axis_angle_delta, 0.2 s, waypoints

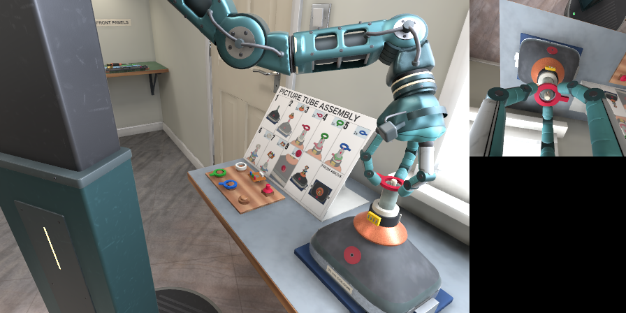R 112 -548 248, 0 0 -100, 84 54 0, 39, tips 0 -28 151, 23 14 152, -24 14 152. Base. Camera -409 -443 523, 83 33 -45, 37 -93 0

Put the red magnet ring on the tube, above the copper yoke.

position: 0.0 0.0 -0.7; rotation: 0.01 0.01 1.00 1.6; gripper: 2.4; thumb: 0.0 1.1 -0.4; index: -1.4 -0.9 -0.6; middle: 1.4 -1.1 -0.6
base: 0.0 0.0 0.0
